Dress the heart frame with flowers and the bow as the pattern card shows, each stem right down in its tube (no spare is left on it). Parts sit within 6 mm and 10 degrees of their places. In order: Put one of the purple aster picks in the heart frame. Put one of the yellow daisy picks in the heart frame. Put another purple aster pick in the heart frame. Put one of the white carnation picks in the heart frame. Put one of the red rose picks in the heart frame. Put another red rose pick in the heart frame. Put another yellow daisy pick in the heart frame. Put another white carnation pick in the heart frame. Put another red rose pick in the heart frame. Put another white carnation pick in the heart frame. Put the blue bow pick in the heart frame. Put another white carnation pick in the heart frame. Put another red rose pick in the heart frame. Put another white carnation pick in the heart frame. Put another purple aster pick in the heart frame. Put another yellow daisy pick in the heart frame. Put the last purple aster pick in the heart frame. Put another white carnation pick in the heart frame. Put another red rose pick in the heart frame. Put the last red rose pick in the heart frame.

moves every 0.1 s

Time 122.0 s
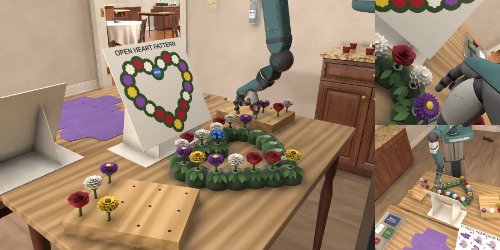C522 R552599525500600500428500570041t514509625i515584626m507544568e567459516

R502479517500504500500t501499500m500500505
R504483531500506500500m500500503
R506488543500509500500m500500502
R508493548500509500500
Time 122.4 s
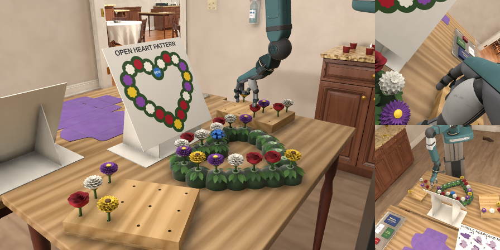C522 R554591537500600500436500576043t515507625i515586626m507543573e573451520

R508496549500509500500
R509498549500509500500
R509499550500508500500
R509499550501507500500
